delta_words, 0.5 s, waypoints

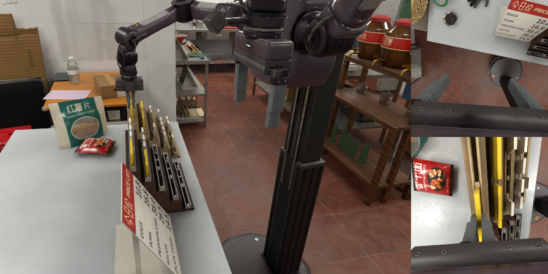R -304 492 1236, 0 100 0, 97 0 23, 7. L 94 196 504, 0 100 0, -34 0 94, 110. Base. Camera 743, 2 46 89, 100 -3 0

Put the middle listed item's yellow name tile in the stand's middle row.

R right 20 up 45 near 40 tipaway 0 close 7 L right 0 tipaway 0 B500500500
